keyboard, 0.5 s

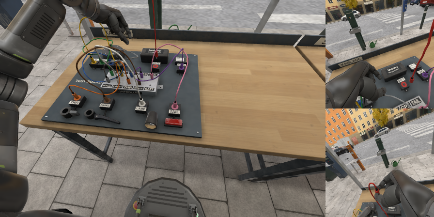R 7 -76 492, -81 53 25, 30 0 95, 1, tips 14 35 124, 16 58 126, 7 44 66, -10 42 58, -21 41 53. L -146 253 522, 42 91 -5, -12 0 -99, 13, tips 15 -27 125, 15 -67 125, 6 -44 75, -10 -40 66, -21 -39 60. Base. Camera 418, -2 82 57, 100 2 0

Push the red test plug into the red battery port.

R> x1 L> d40 f16 s13 q3 j3 x5 thumb 0 -2 0 index 0 2 1 ring -1 0 1 little 1 1 1
